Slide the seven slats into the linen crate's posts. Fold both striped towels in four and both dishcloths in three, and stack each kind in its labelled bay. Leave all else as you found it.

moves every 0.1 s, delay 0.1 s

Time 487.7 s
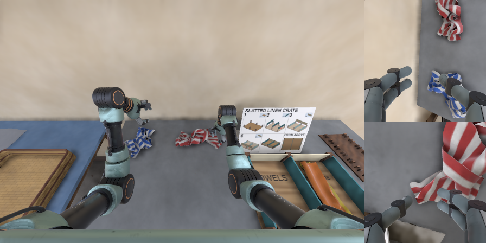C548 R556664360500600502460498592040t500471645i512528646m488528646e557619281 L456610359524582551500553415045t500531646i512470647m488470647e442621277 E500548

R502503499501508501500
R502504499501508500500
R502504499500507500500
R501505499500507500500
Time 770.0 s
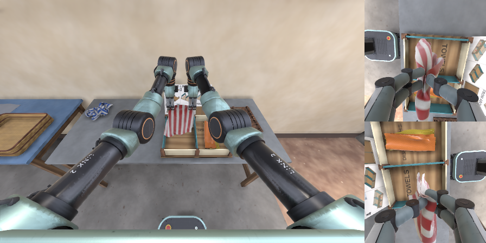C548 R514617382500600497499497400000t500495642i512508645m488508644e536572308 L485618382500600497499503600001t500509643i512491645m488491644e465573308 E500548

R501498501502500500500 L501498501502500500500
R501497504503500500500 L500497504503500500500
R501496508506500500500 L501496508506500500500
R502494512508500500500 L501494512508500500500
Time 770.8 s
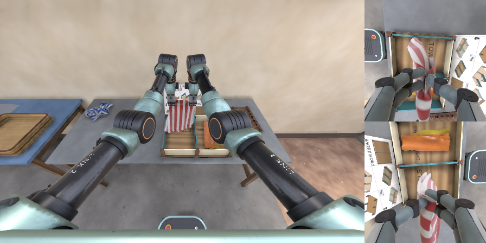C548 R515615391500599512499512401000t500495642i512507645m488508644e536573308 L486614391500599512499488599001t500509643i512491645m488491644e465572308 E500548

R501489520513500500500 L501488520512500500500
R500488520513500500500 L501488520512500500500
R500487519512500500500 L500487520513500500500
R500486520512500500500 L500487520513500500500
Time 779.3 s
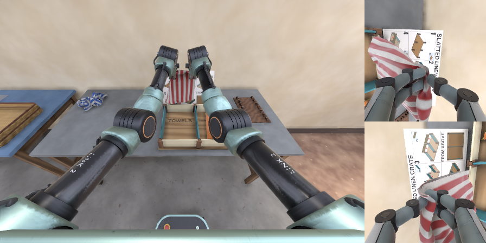C548 R516588426500566575499575434000t500496642i512508645m488508644e536571309 L486588427500566575500425566001t500510644i512492644m488491644e466570308 E500548

R500502485490500500500 L500502485490500499500
R500502483489500500500 L500502483489500499500
R500504482488500500500 L500504482488499500500m500518491
R500504482488500500500 L500504481489500500500
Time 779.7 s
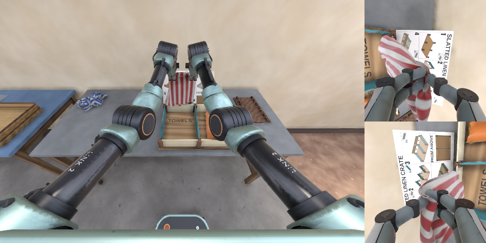C548 R516589421500575566499566425000t500496642i512508645m488508644e536569309 L486589421500575566499434575001t500510644i512492644m488491645e466568309 E500548

R501504481488500500500 L500504481489500500500
R500506480489500500500 L500506480488500500500
R500507480489500500500 L500505480489500500500
R500506483491500500500 L499505483491500500500
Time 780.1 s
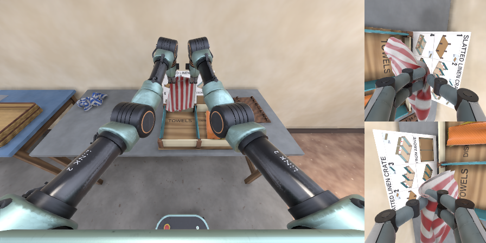C548 R516591414500584554499554416000t500496642i512508645m488508644e536567310 L486591414500584554499446584001t500510644i512492645m488491645e466566309 E500548

R501503488494500500500 L500504488494500500500
R500501493497500500500 L500501493497500500500
hold
hold
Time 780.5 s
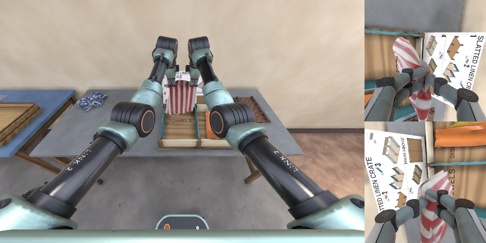C548 R516594408500590544499544410000t500496642i512508645m488508644e536567310 L486594408500590544499456590001t500510644i512492645m488491645e466566309 E500548

hold
hold
R500503499e500500501 L500503499e499500501
R501510499e500508501 L500510499e499507501
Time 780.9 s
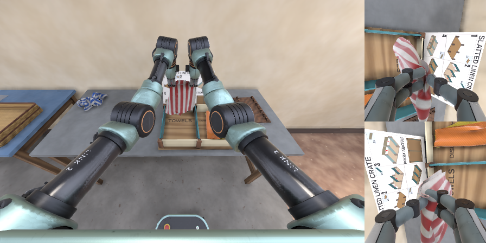C548 R515594408500590544499544410000t500496642i512508645m488508644e536567310 L486594408500590544499456590001t500510644i512492645m488491645e466566309 E500548

R501519498e501517501 L499519499e499516501
R500524498e501521500 L499524498e499521501
R500518499e500516500 L500518498e499517501
R500513499e500513501 L500514498500500500500e500513501
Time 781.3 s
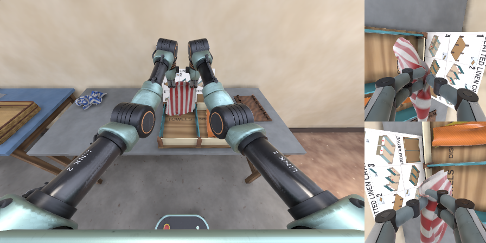C548 R516596408500590544499544410000t500496642i512508645m488508644e536568309 L486596408500590544499456590001t500510644i512492645m488491645e465567309 E500548

R500513498e500513501 L500513498e500513501
R500514498e500513501 L500514498e499513501
R500514499e500512501 L500513499e500513501
R500512499e500512501 L500512499e499512501
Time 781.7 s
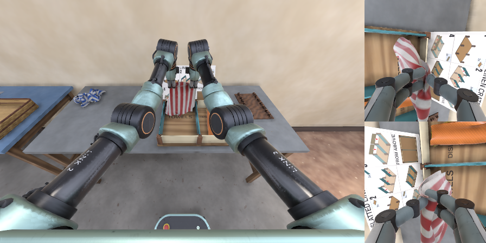C548 R516596408500590544499544410000t500496642i512508645m488508644e536569309 L486596408500590544499456590001t500510644i512492645m488491645e465568309 E500548

Re500508502 Le499508502
hold
L500498498
hold
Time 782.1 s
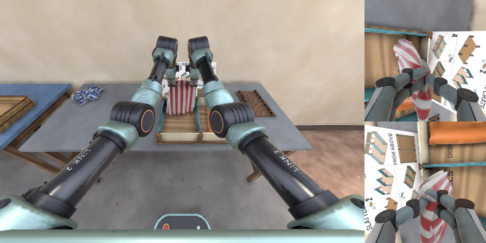C548 R516594408500590544499544410000t500496642i512508645m488508644e536566310 L486594408500590544499456590001t500510644i512492645m488491645e465565310 E500548

hold
hold
R500500500 L500500500501500500500
R500500502502500500500 L500500502502500500500
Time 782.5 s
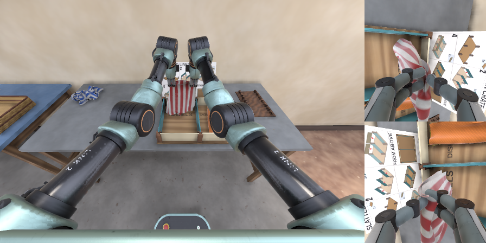C548 R516594408500590544499544410000t500496642i512508645m488508644e536567310 L486594408500590544499456590001t500510644i512492645m488491645e465565310 E500548

R500500505504500500500 L499500505504500500500
R500501507505500500500 L499500507505500500500
R500502510507500500500 L499502510507500500500
R500503511508500500500 L500502511508500500500
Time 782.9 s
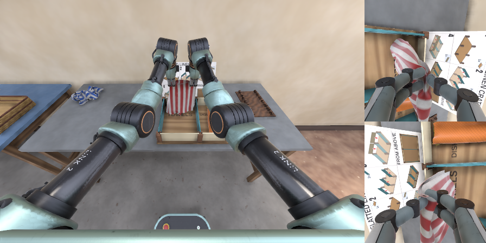C548 R515594411500588548499548412000t500496642i512507645m488508644e536567310 L486594411500588548499452588001t500510644i512492645m488491645e465566309 E500548

R500503511508500499500 L500503512508500500500
R500502511508500499500 L500502512508500500500
R500503511508500500500 L499503511509500500500
R499503511508500500500 L499503511509500500500
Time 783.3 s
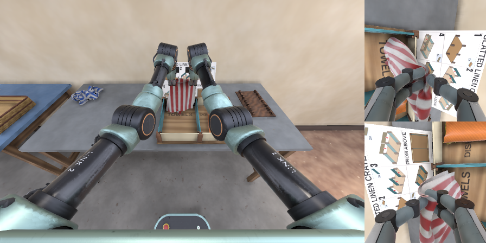C548 R516595416501583556499556417000t500496642i512507645m488508644e535570309 L486595416500583556499444583001t500510644i512492645m488491645e465569309 E500548

R500502512509500500500 L500502512508500500500
R500502513509500500500 L500502513508500500500
R500503513508500500500 L500502512509500500500
R500503512508500500500 L499503511509500500500
